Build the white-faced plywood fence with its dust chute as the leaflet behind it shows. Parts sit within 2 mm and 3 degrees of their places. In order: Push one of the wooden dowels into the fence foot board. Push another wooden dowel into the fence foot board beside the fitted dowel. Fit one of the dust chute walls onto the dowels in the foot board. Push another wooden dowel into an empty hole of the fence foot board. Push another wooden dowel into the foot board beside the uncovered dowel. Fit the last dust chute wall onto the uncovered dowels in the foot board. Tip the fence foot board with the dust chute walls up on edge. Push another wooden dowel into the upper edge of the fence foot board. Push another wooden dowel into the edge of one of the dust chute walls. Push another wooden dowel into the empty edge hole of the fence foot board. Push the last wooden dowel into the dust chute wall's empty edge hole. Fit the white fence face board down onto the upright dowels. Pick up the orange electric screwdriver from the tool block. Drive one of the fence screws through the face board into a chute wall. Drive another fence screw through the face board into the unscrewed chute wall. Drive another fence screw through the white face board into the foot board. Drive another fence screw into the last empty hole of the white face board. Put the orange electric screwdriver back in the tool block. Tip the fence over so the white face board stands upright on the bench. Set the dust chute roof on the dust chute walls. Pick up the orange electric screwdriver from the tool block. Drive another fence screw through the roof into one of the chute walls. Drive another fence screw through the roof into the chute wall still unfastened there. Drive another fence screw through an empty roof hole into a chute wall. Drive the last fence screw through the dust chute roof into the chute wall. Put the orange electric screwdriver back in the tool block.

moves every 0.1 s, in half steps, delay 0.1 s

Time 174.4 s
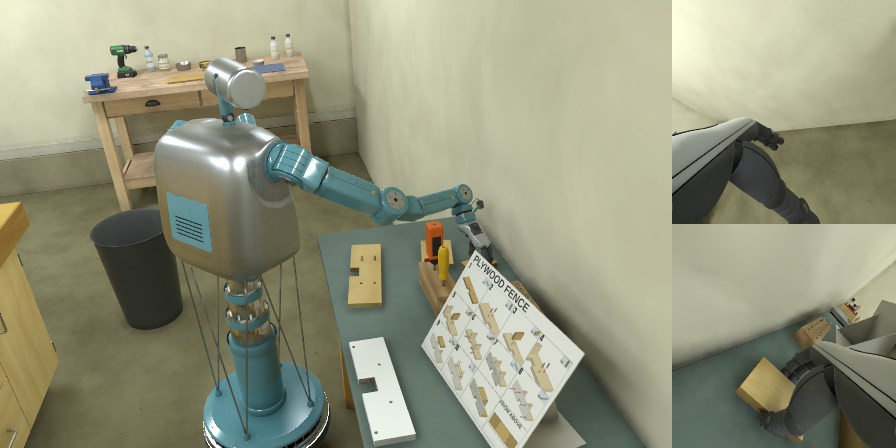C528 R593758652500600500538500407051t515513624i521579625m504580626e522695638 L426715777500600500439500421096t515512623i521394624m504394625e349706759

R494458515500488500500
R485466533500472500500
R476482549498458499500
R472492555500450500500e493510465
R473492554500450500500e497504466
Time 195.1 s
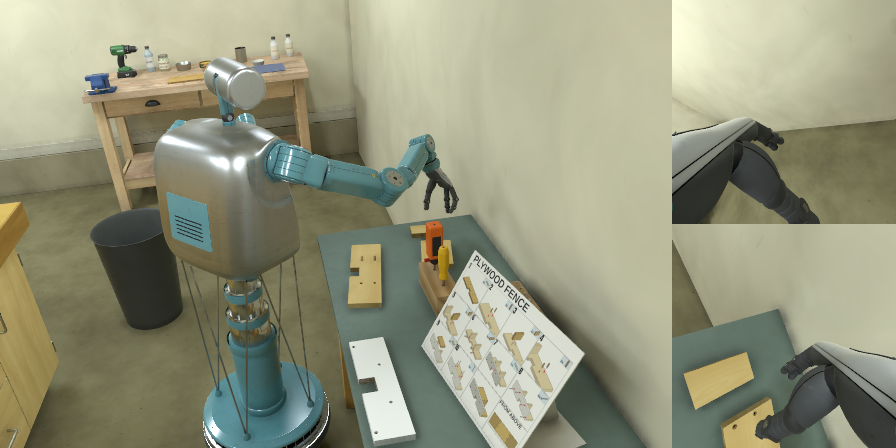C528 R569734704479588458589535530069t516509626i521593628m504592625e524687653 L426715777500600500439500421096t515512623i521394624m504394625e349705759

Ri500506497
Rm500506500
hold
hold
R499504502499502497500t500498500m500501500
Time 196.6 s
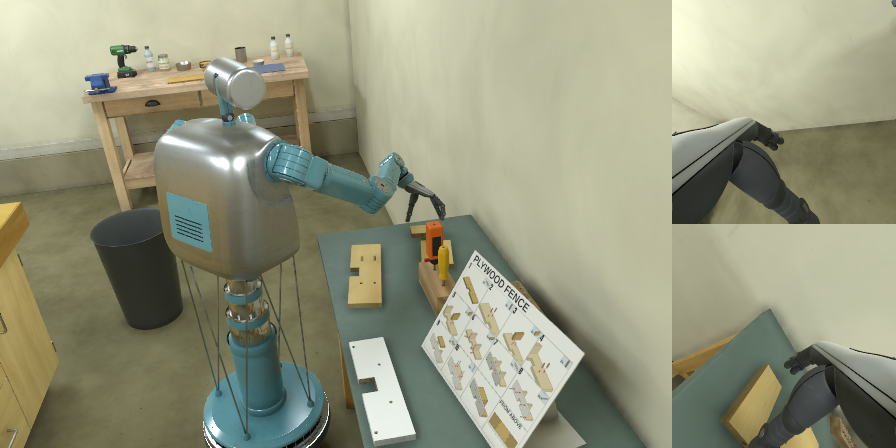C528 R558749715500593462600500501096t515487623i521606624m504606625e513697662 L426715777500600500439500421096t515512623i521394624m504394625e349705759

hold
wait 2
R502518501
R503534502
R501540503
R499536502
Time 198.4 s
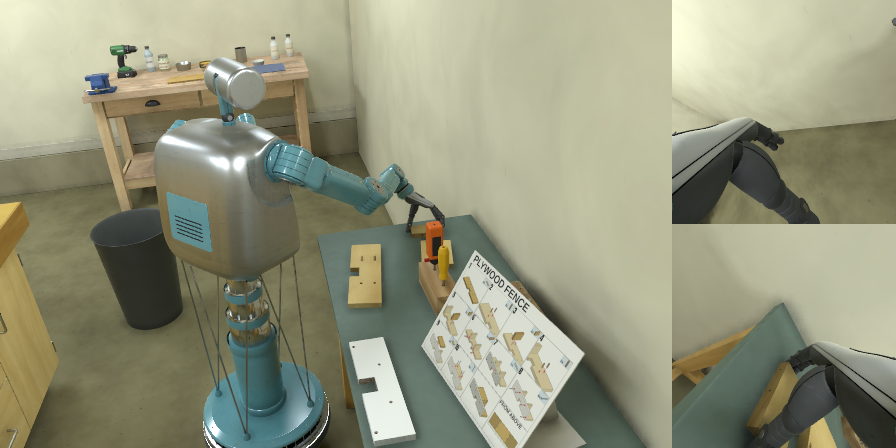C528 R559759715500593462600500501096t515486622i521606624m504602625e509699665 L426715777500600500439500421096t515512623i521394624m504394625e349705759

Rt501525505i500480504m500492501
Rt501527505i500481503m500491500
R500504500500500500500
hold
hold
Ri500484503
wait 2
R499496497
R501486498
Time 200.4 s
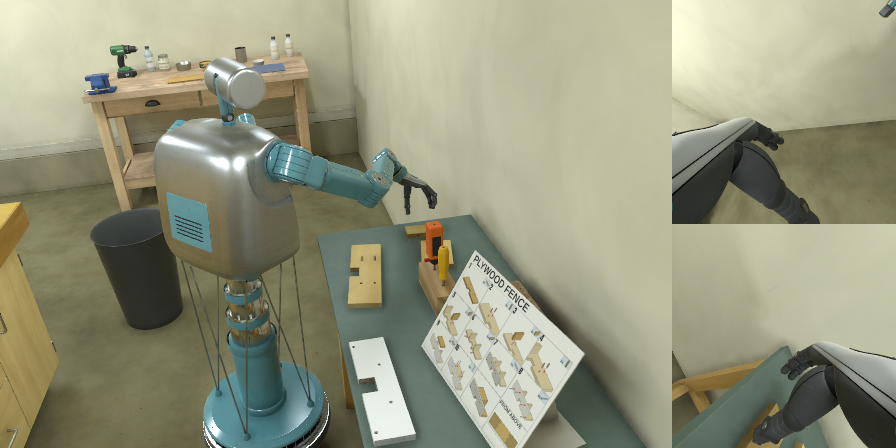C528 R556746731513593465594500533080t515498625i521593626m504593626e512695668 L426715777500600500439500421096t515512623i521394624m504394625e349705759

hold
hold
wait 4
R499500497t500499500i500501500m500502500
R499502483503508499500t500494500i500507500m500507500
R497506466505518499500t500491499i500509499m500510500
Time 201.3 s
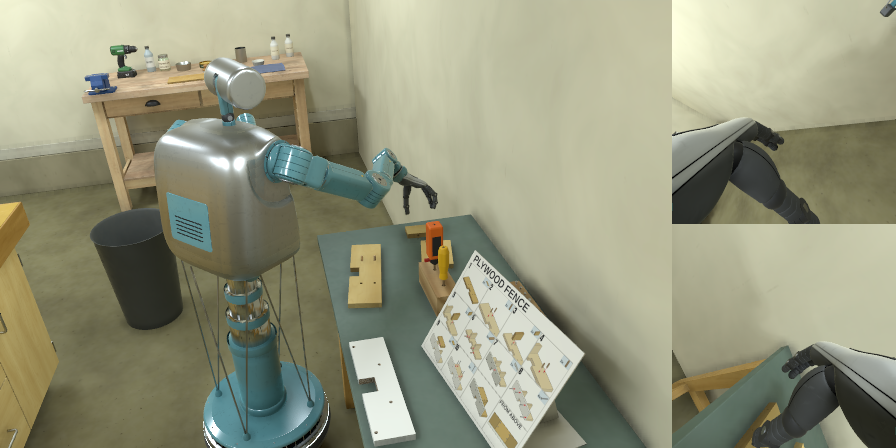C528 R556746730512593465595500533086t515497624i521597626m504597626e512695668 L426715777500600500439500421096t515512623i521394624m504394625e349705759

R494508448508526498500
R492510439510528499500t500496499i500503499
R494508448509524501500
R496506463505518499500
R499504478503512499500
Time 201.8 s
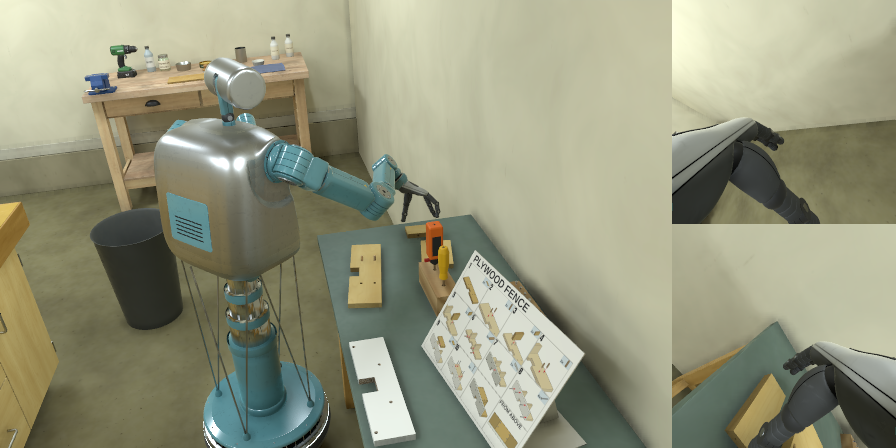C528 R555748717506595470599497512096t515488623i521603625m504606626e514700657 L426715777500600500439500421096t515512623i521394624m504394625e349705759

R499504486502508501500
hold
hold
R500500500
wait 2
R500516500
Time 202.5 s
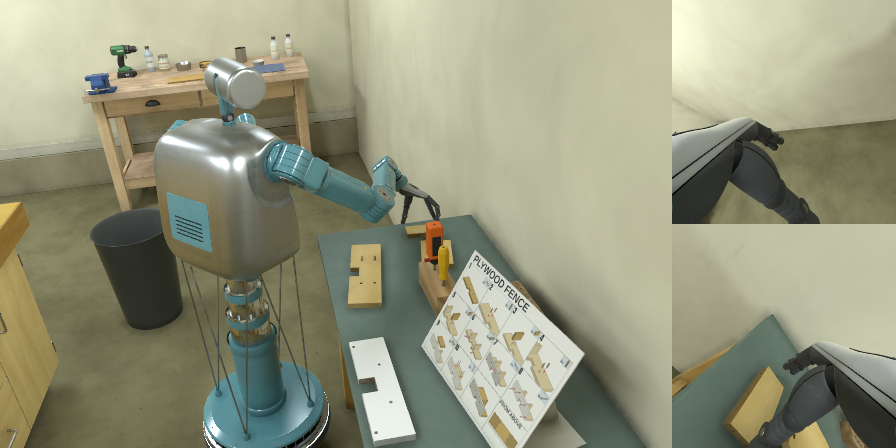C528 R554749715505596471600497507096t515488623i521602625m504606626e514701655 L426715777500600500439500421096t515512623i521394624m504394625e349705759

R497532501499500497500
R497540501
R499536502
R500528500
R500520500
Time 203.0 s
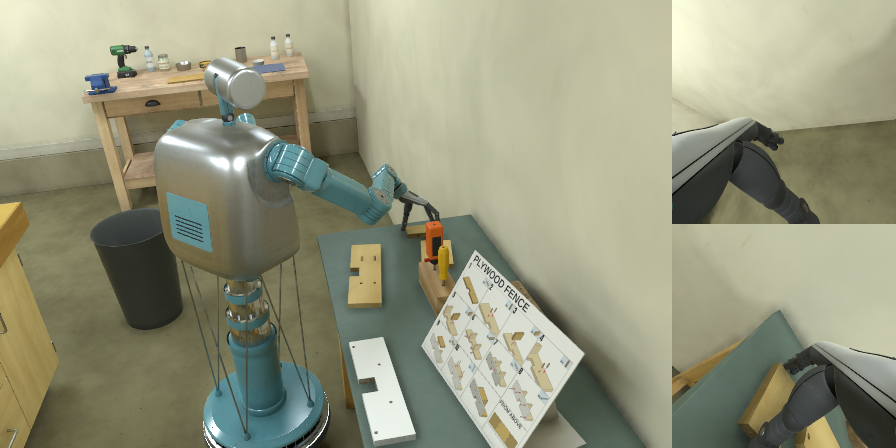C528 R554757715506595471600496507096t515488623i521603625m504606626e512703656 L426715777500600500439500421096t515512623i521394624m504394625e349705759

R498512499i500504499
hold
Rt500502501i501503499
hold
Ri500495502m500495500
hold
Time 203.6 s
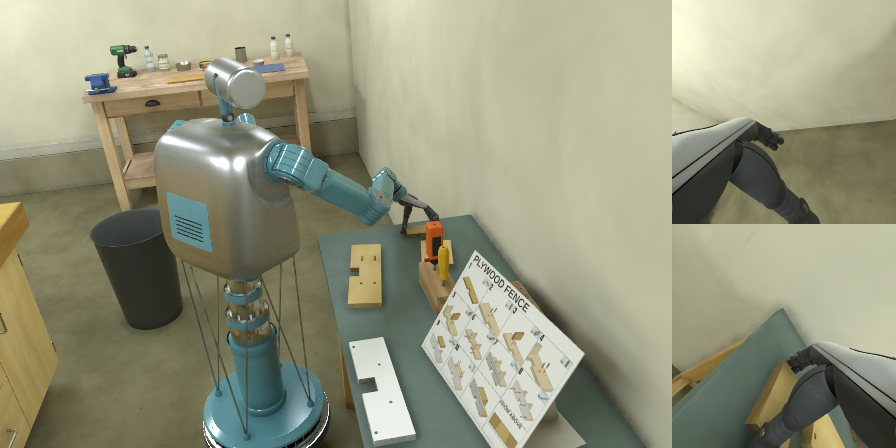C528 R554759715506595471600496507096t515487623i522608623m504606626e511704656 L426715777500600500439500421096t515512623i521394624m504394625e349705759

Ri500499500
Rt500503501m500501500
Rt500512503i500495501m500498500
Rt501521504i499488503m500494500
Rt501525504i499484504m500490500
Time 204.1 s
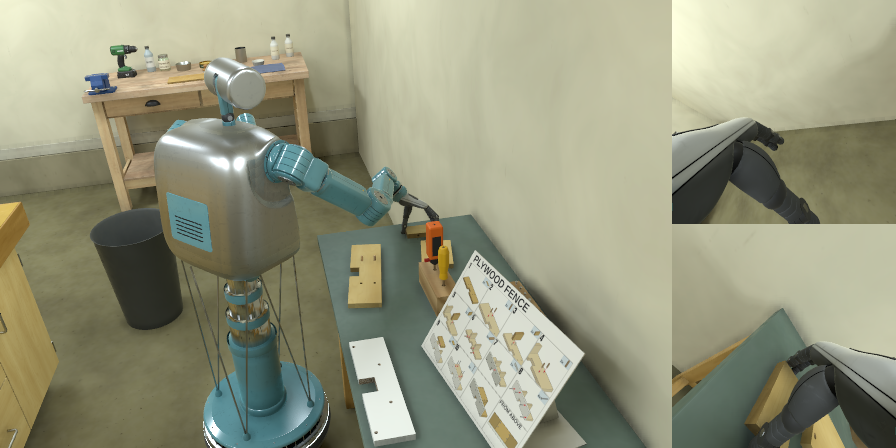C528 R554759715506595471600496507096t515490624i521604624m504603625e511704656 L426715777500600500439500421096t515512623i521394624m504394625e349705759

R502502501m500490501
Rt500526504i500480504m500486500
R500502500
Ri500481504
hold
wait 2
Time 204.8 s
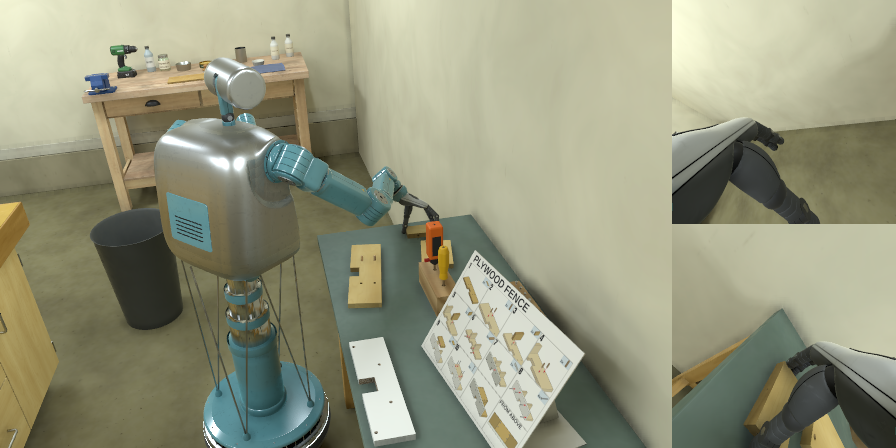C528 R554759715506596471600496507096t514490624i521603625m504601625e511704656 L426715777500600500439500421096t515512623i521394624m504394625e349705759

R498500499
R498496499
R500492500
R500492500
R500494500
R500496500t502528504i500484503m500489500
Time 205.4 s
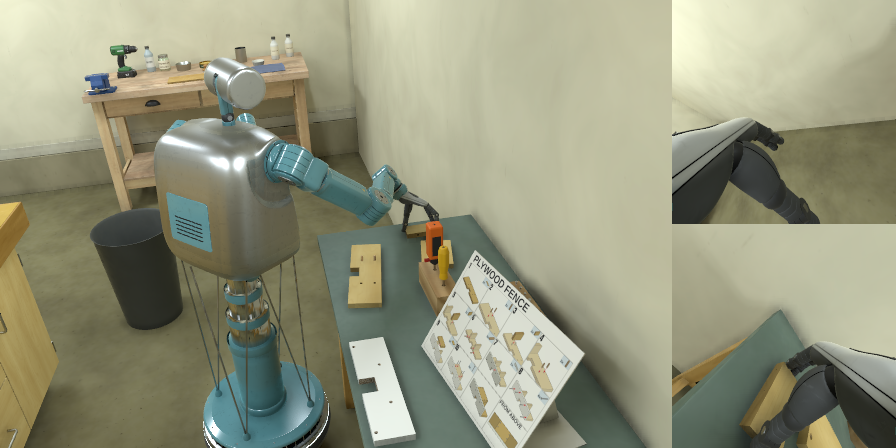C528 R554757715506596471600496507096t514490624i521601626m504600625e511703656 L426715777500600500439500421096t515512623i521394624m504394625e349705759

R501496498500500500500
hold
R498502499
R497510498t504521501i499487501
hold
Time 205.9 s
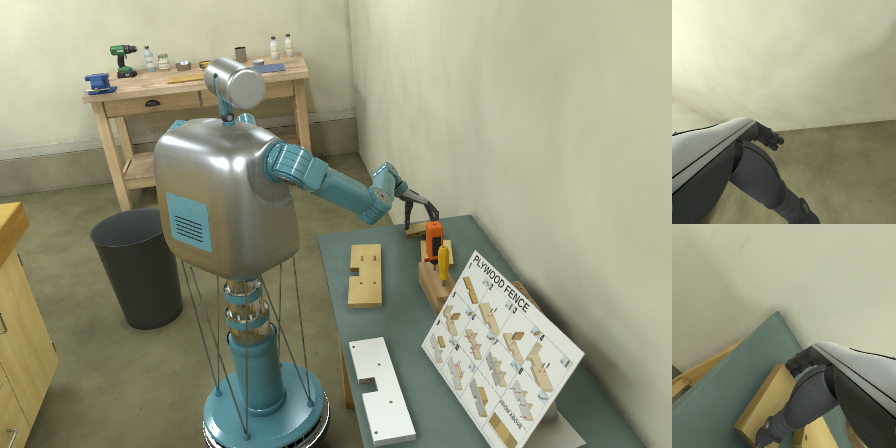C528 R554755715505596471600497507082t512499626i521597627m504596625e512703656 L426715777500600500439500421096t515512623i521394624m504394625e349705759

hold
hold
R499514497499500506500
R501516498499500513500
R503518499500498516500
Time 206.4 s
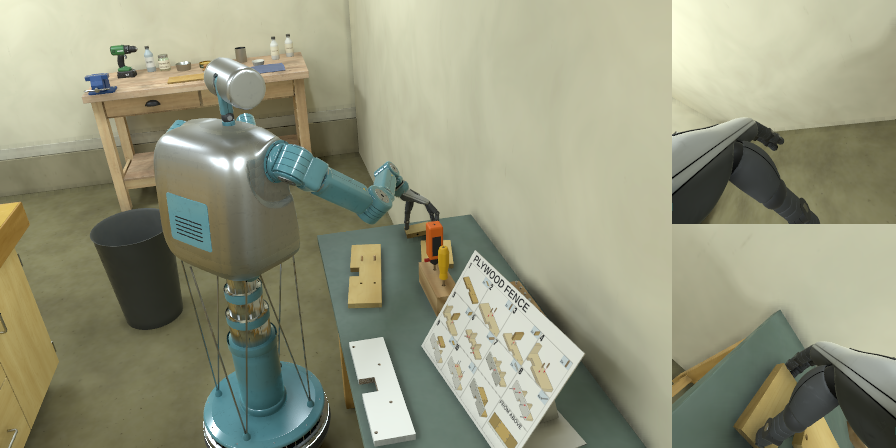C528 R555755715501596471600501507083t512499625i521597626m504597625e512702656 L426715777500600500439500421096t515512623i521394624m504394625e349705759

R503516499498498515500t503515502i500490502m500494500
R501508498499500509500t501505501i500497501m500498500
R498498499t500499500i500501500m500501500
R498482499500500500500
R500466500e513486494
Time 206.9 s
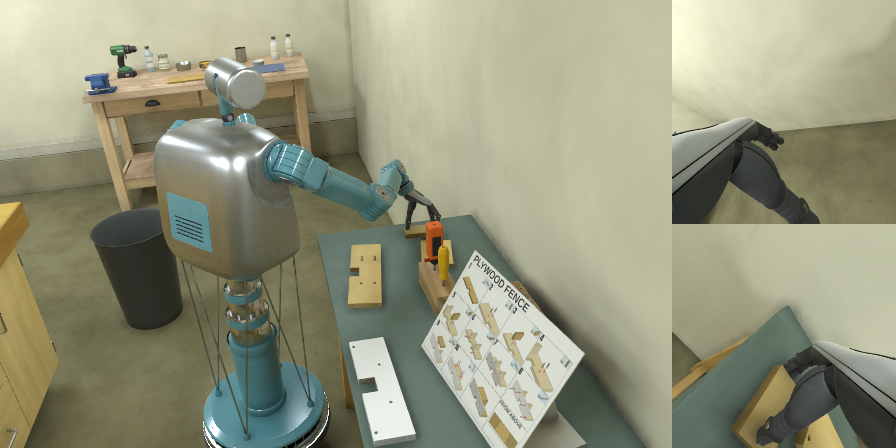C528 R555756715492595470599511507081t511500626i521596627m504596625e513701657 L426715777500600500439500421096t515512623i521394624m504394625e349706759

R500458500t501497499m500504500
R501462498t502496499i500502499m500503500
R500472500t503496499
R502482501i500502499
R502492501t502498500
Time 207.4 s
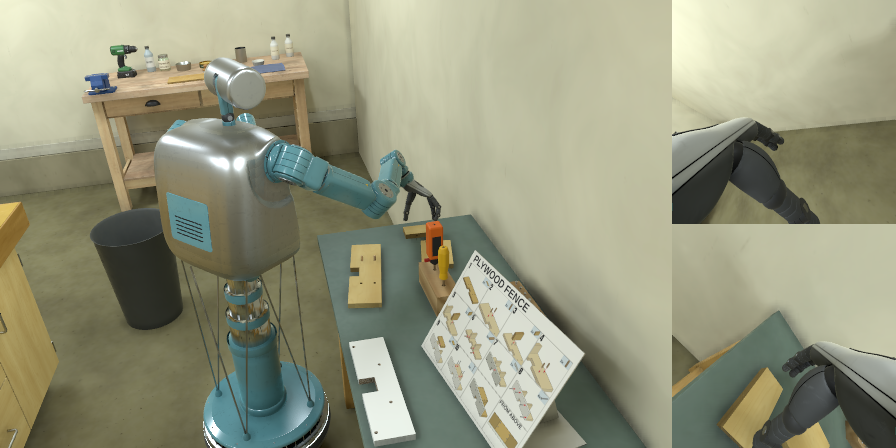C528 R555747715492595470599511507090t514495625i521599626m504600625e515698656 L426715777500600500439500421096t515512623i521394624m504394625e349705759

hold
hold
hold
hold
R494500499501480498500t500504500i500494500m500495500
R490502497500460496500
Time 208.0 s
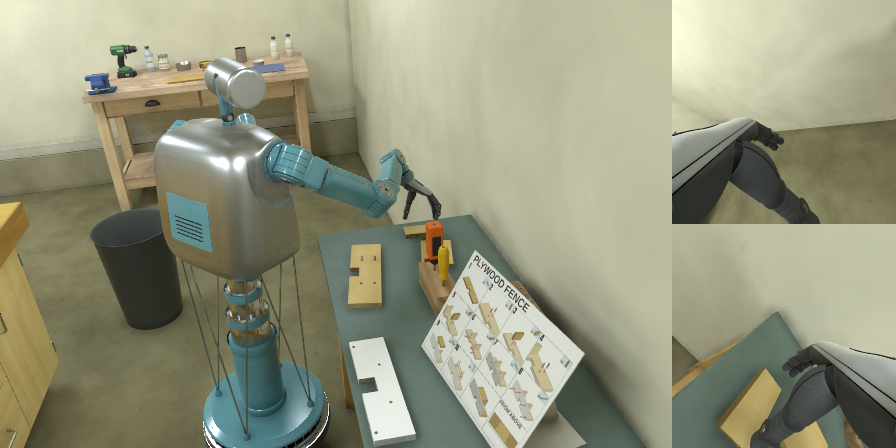C528 R555746715493595470599510509091t515494625i521600625m504600625e516698656 L426715777500600500439500421096t515512623i521394624m504394625e349705759

R489502496500452496500i500495500m500495500
R490502497500454496500t500503499i500497500m500495500
R490502497500454496500t500503500
R489502496500452496500t500502500i500499500m501500500
R489502496502452497500t500506501i500495501m500498500
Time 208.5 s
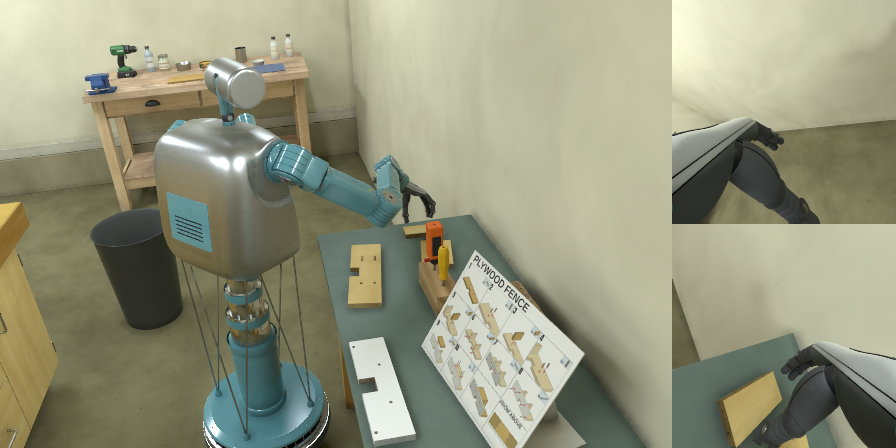C528 R553747714510595471587506549078t515500624i521592625m504592625e518699644 L426715777500600500439500421096t515512623i521394624m504394625e349705759

R490502497502452497500t500502500i500499500m500499500
R491502495500454496500t500505500i500496500m500497500e515484451
R490504494500454496500t500513500i500492500m500495500e514480453
R490502494502452497500t500498500i500502500m500501500
R490502494502452497500
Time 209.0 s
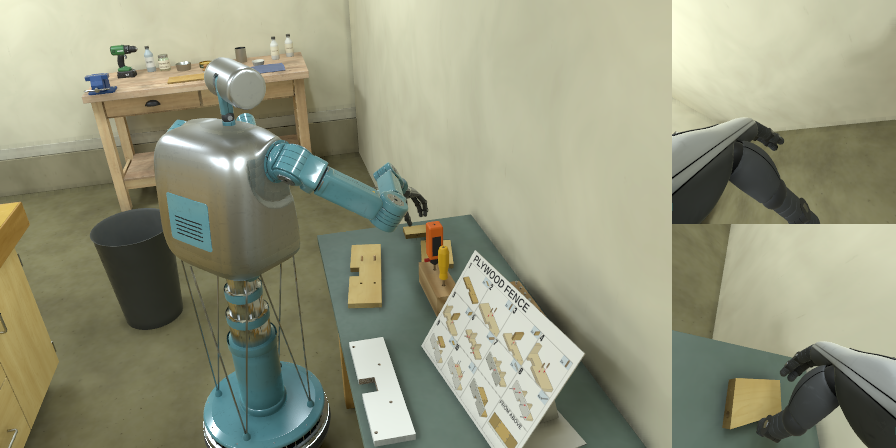C528 R550747713525595479558503582063t515509625i521585626m504589625e522696631 L426715777500600500439500421096t515512623i521394624m504394625e349705759

R491502495500454496500
R491502495500454496500t500497499
R491502495502452497500
R492504493502454497500
R494502494500458496500
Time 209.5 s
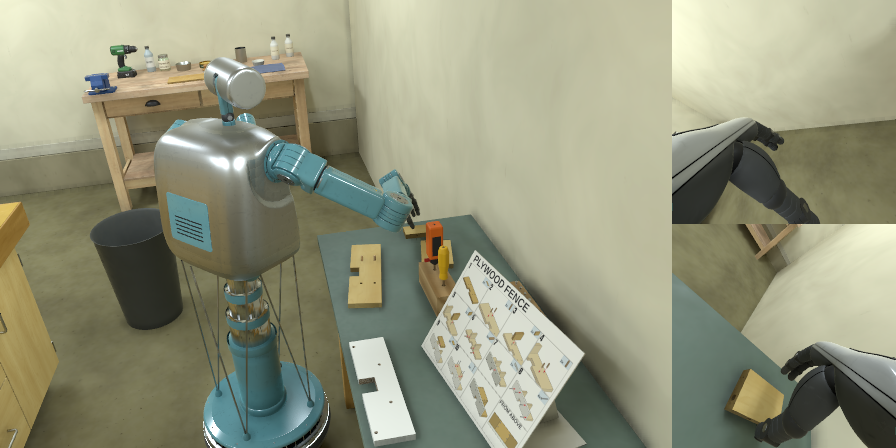C528 R548748712535594494517500598075t515502624i521591626m504592625e524691621 L426715777500600500439500421096t515512623i521394624m504394625e349705759

R493502496499464497500
R497500498501474498500
R499500497501484498500
R498500499500492500500
hold
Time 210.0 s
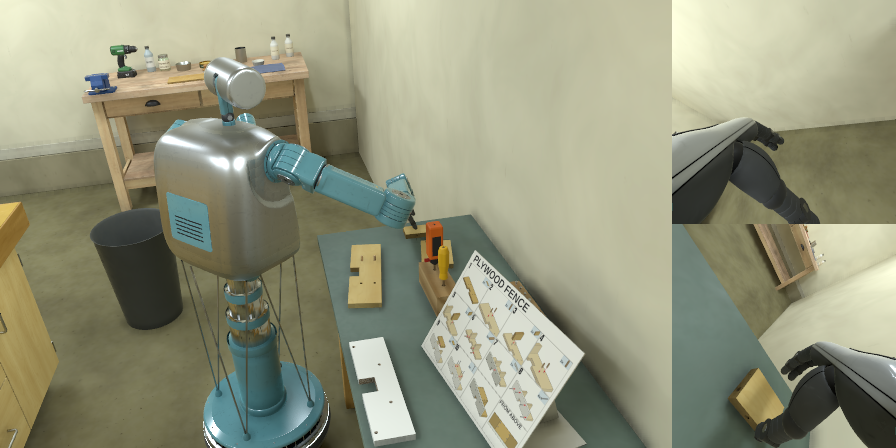C528 R547748712538593504492499600075t515502624i521591626m504592625e526686617 L426715777500600500439500421096t515512623i521394624m504394625e349705759

hold
hold
hold
R498520499
R498538499
R497542501
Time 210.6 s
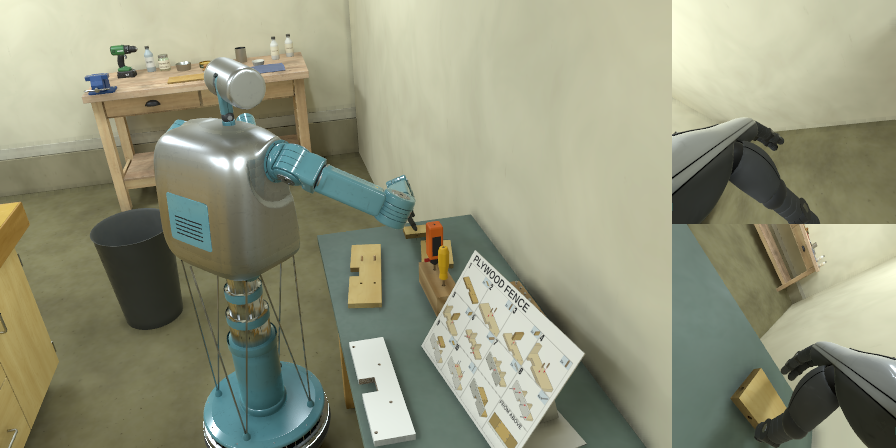C528 R547751712537593503492500600075t515502624i521591626m504592625e526687617 L426715777500600500439500421096t515512623i521394624m504394625e349705759

R499536502498500499500
R498530499
R498524499
R500514500
hold
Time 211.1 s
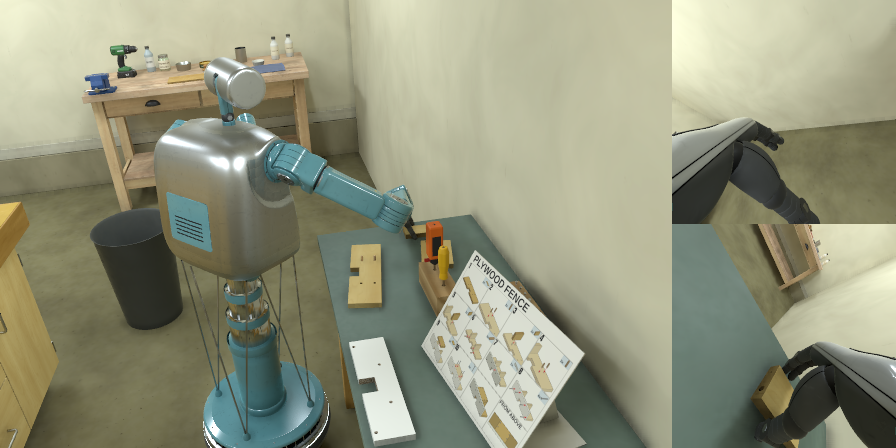C528 R547759712538593503492500600075t515502624i521591626m504592625e524691619 L426715777500600500439500421096t515512623i521394624m504394625e349705759

hold
Ri501501500
Rt500507500i501496500m500494500
Rt500512500i500490500m500489500
Rt500513500i500489500m500488500
Rt500511500i500488500m500488500
Rt500499500i501490500m500499500
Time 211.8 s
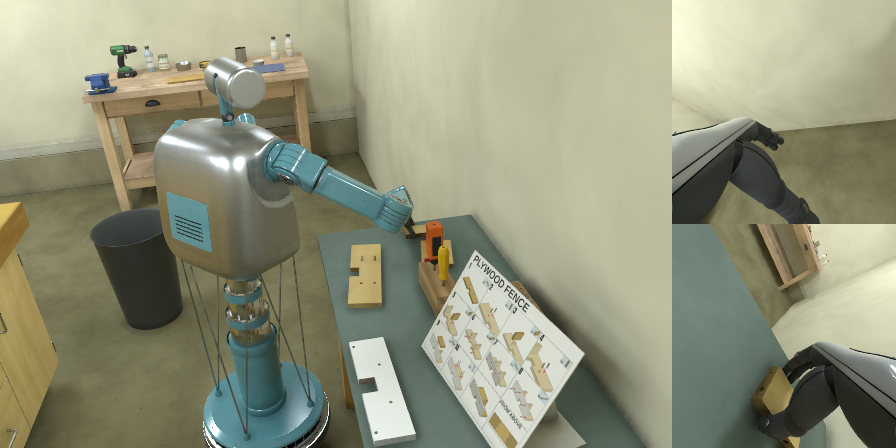C528 R547759712538593503492500600057t516512624i521585626m504582625e524691619 L426715777500600500439500421096t515512623i521394624m504394625e349705759

Rt500510499i500495500m500496499
Rt501524496i500489499m500493498
Rt502535492i500483497m500489497
Ri500482497
Rt502534491i500478496m500484497
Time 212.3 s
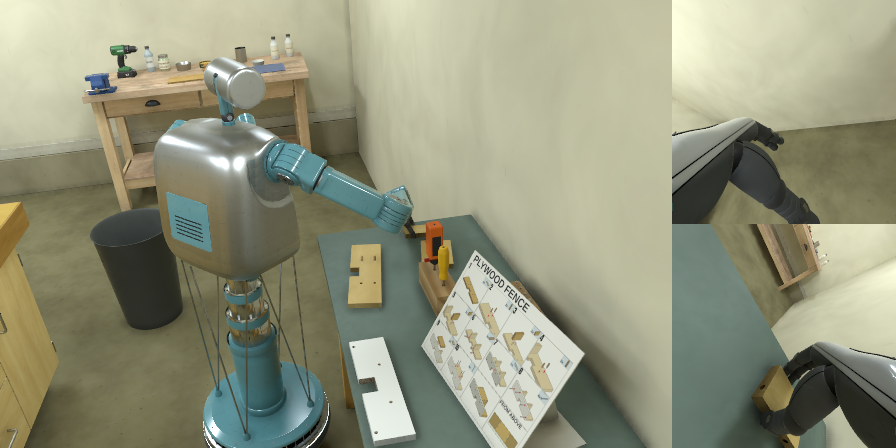C528 R547758712538593503492500600051t516515624i520581625m504581625e524691619 L426715777500600500439500421096t515512623i521394624m504394625e349705759

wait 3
R501494498
R501484498
R500468500
R494456499
R472448497
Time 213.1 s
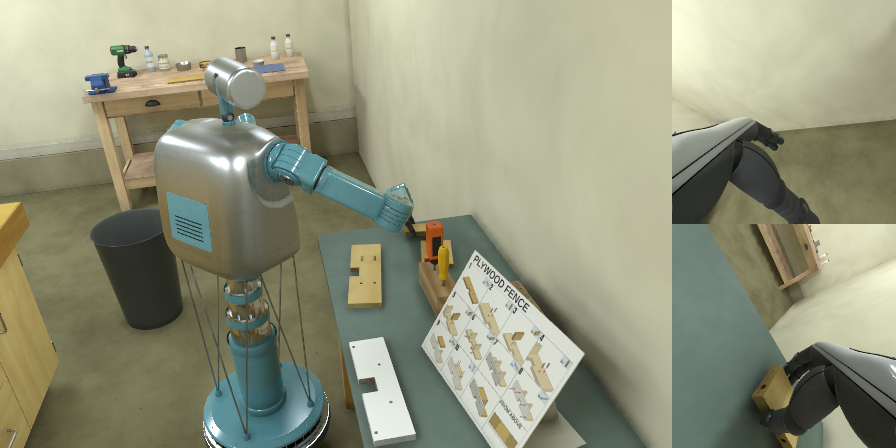C528 R547755712538593503492500600051t516515624i521581625m504581626e524690618 L426715777500600500439500421096t515512623i521394624m504394625e349705759

R450446494
R435442492
R427440490
R423438489
R425440488e506486497
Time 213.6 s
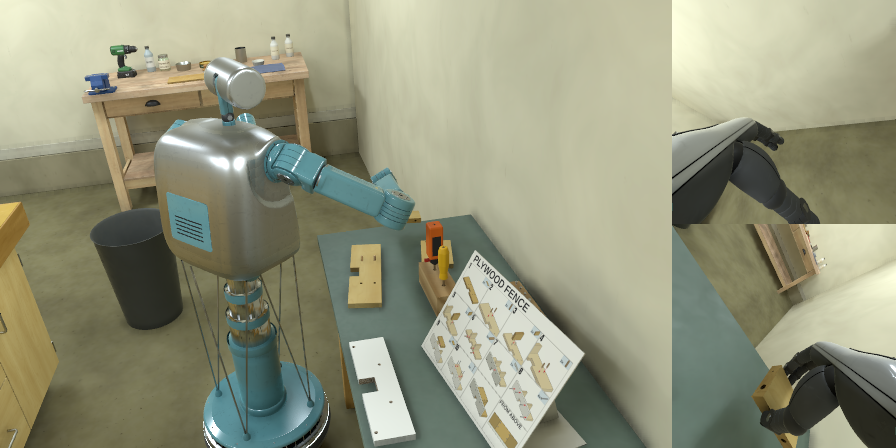C528 R534741710538593503492500600051t516515624i521581625m504581626e525686614 L426715777500600500439500421096t515512623i521394624m504394625e349705759

R437450493e507488504
R450462494
R472478497
hold
hold
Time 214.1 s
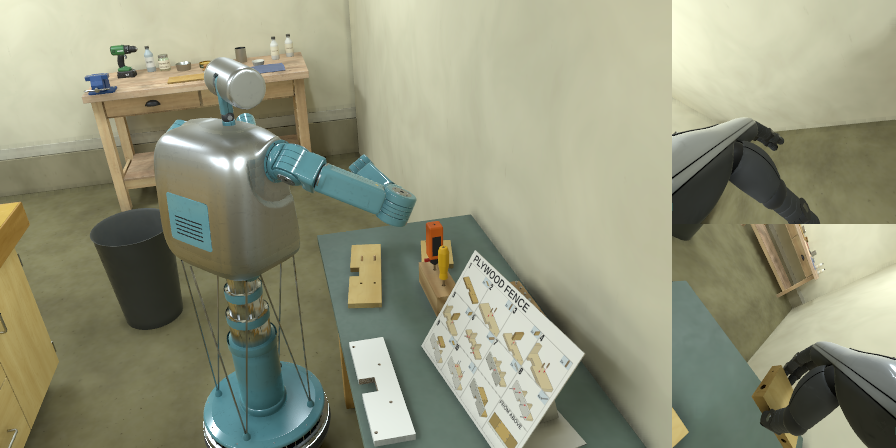C528 R519729708538593503492500600051t516515624i521581625m504581626e526683614 L426715777500600500439500421096t515512623i521394624m504394625e349705759

hold
B499499497
Rt501534491m501485496 B494496487
B487492472
R500498496 B481488459
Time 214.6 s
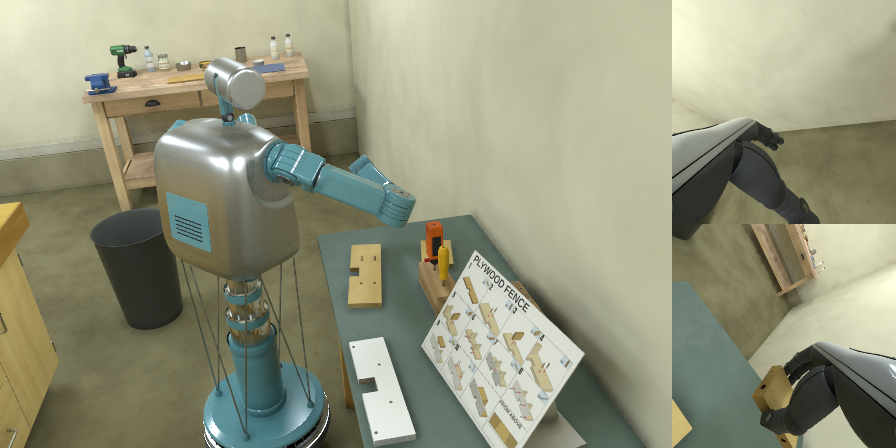C528 R520729705538593502494501600051t516515624i521581625m504581626e526683611 L428715776500600500438500422096t515512623i521394624m504394625e350705758

B476485448
B472483439
B469482432
B467481429
B467481430
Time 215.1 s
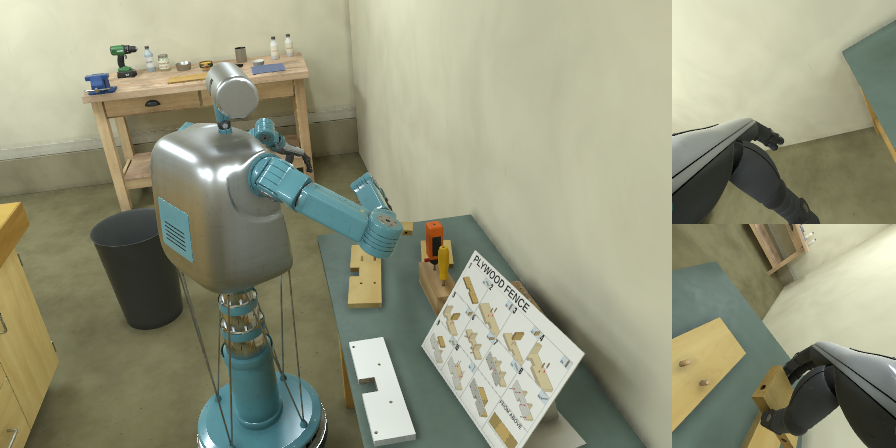C528 R525729663537593494515501599051t515515624i521581625m504581626e511683570 L450715752500600500423499436096t515512623i521394624m504394625e370705751

B469482433
B472484439
B476486448
B481488459
B488492471
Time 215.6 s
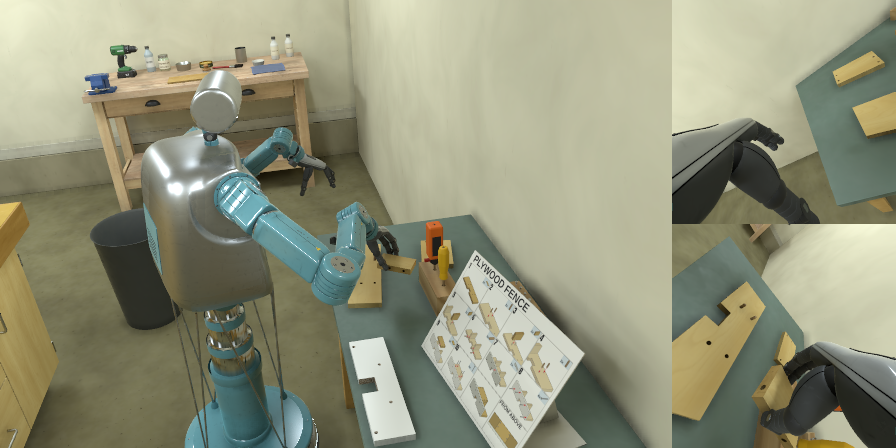C528 R519729614535593485538500592051t515515624i521581625m504581626e483683527 L468715718500600500410500457096t515512623i521394624m504394625e391705737

B494496486
hold
hold
hold
hold
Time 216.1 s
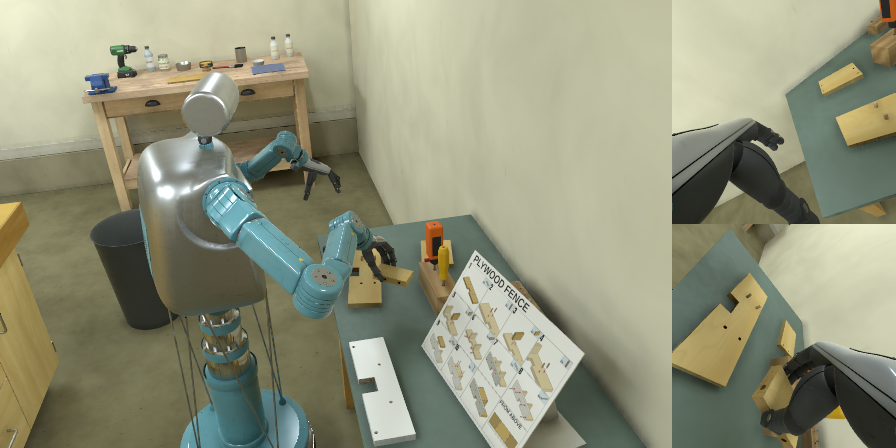C528 R516729604534593483543500590051t515515624i521581625m504581626e475683519 L471715711500600500407500462096t515512623i521394624m504394625e395705733

R500500498502502502500
R506504494512514508500
R510508488524528514500
R512508486532534516500
R510508486536536516500
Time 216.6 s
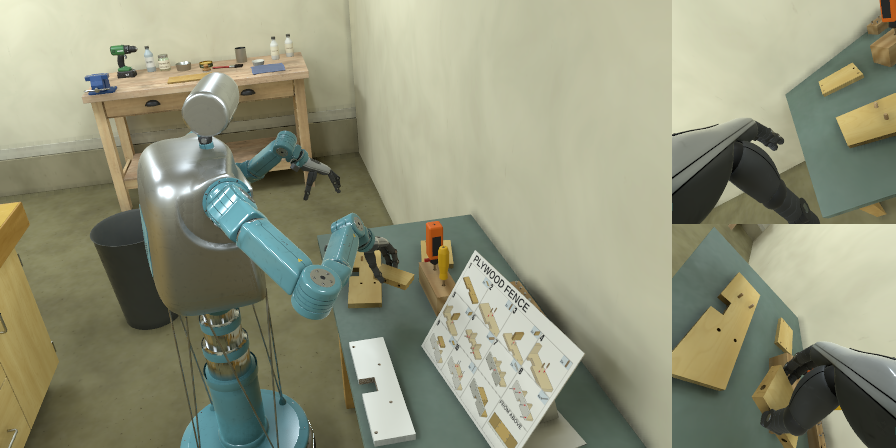C528 R517730603527596488552496585051t515515624i521581625m504581626e474683517 L471715711500600500407500462096t515512623i521394624m504394625e395705733

R508508488536534516500
R506506488538532516500
R504506488538530516500
R502506486540530516500
R500506486540530514500
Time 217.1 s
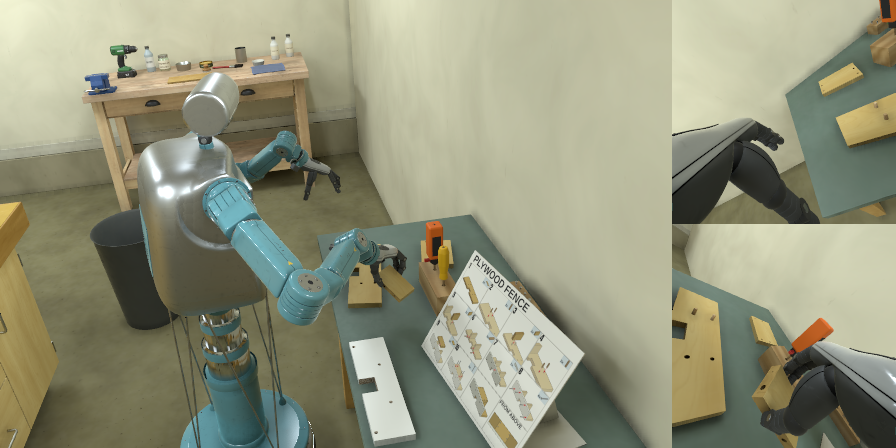C528 R519732601512598516577481561051t515515624i521581625m504581626e467681510 L471715710500600500407500462096t515512623i521394624m504394625e395705733

R496506486540528514500
R492506484542526516500
R490506482542526516500
R488506482542524516500
R486508480544522516500
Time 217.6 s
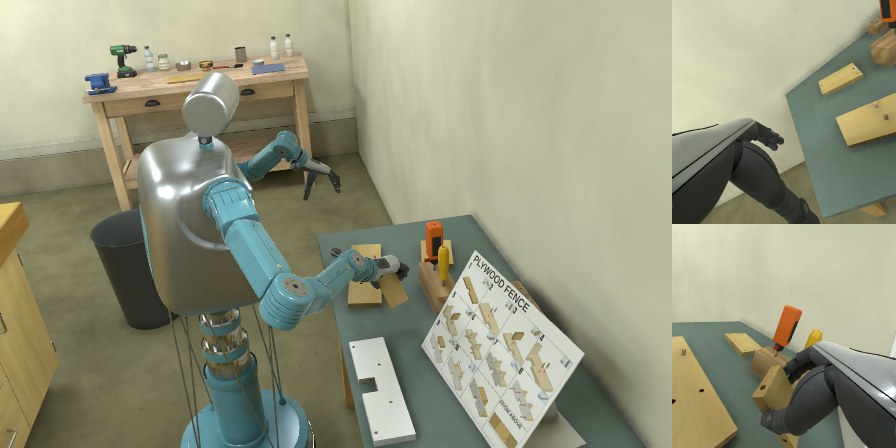C528 R517733598507587549592475530051t515515624i521581625m504581626e459679504 L471715710500600500407500462096t515512623i521394624m504394625e395705733

R480510476544522516500
R474510472544520518500
R468510468544518520500
R462512466544516520500
R454512464542512520500
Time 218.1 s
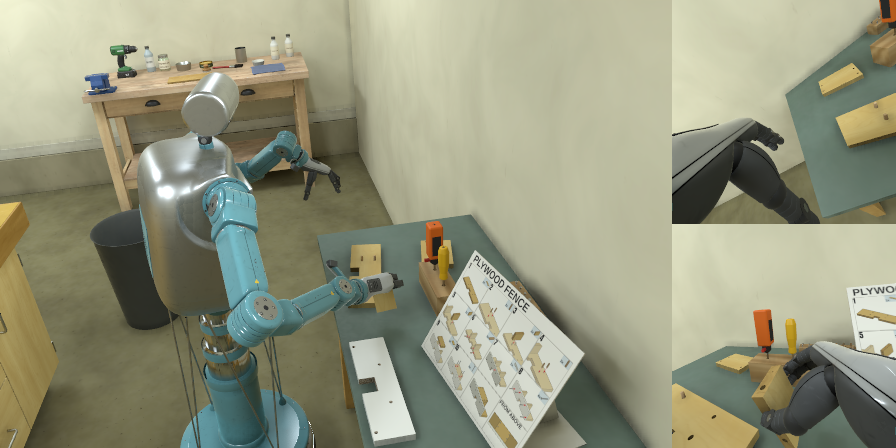C528 R511734592507562578599484504051t515515624i521581625m504581626e440687501 L471715710500600500407500462096t515512623i521394624m504394625e395705733

R450512464540510520500
R464518474528506514500
R480524488514502508500
R492522498
R498516500502500502500
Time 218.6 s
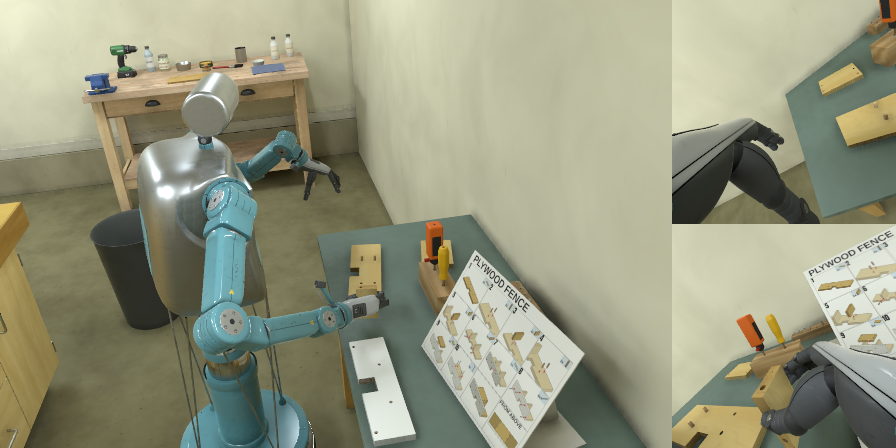C528 R501737585506538592600499494051t515515624i521581625m504581626e424691502 L471715710500600500407500462096t515512623i521394624m504394625e395705733

R498508500
hold
hold
hold
hold
R502510500498502498500
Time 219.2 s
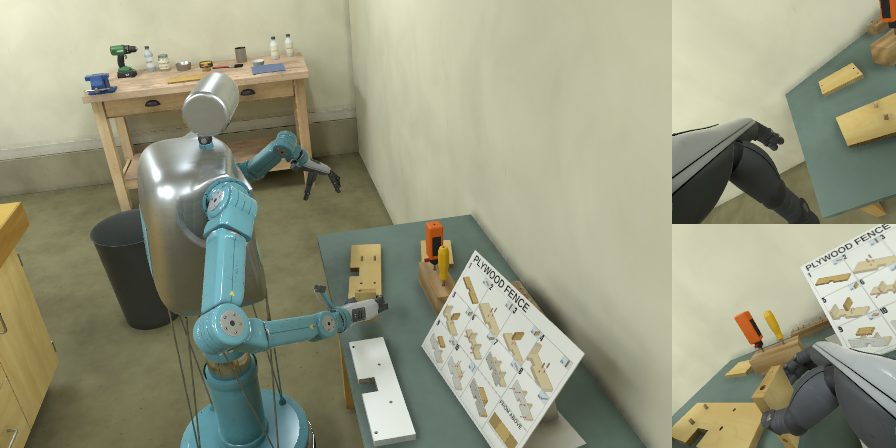C528 R501739585506538592600500494051t515515624i521581625m504581626e423692502 L471715710500600500407500462096t515512623i521394624m504394625e395705733

R502520500496502496500
R502522500
R500516500t503534490
R500508500
R500504500t502526494i499484498m501488497
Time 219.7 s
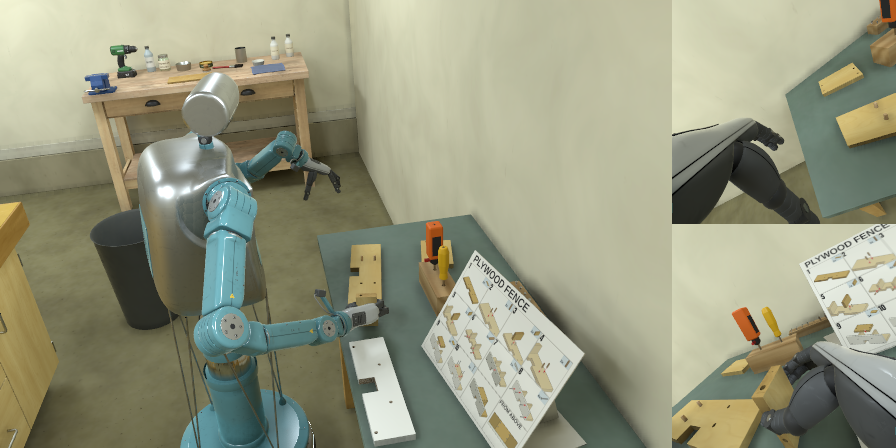C528 R501744585507539592600498493051t515515624i521581625m504581626e423695504 L471715710500600500407500462096t515512623i521394624m504394625e395705733

Rt500509499i500494499m500496499
Rt500499500i500501500m500501500
Rt500499500m500501500
Rt500499500i500502500m500502500
Rt500499500i500502500m500502500
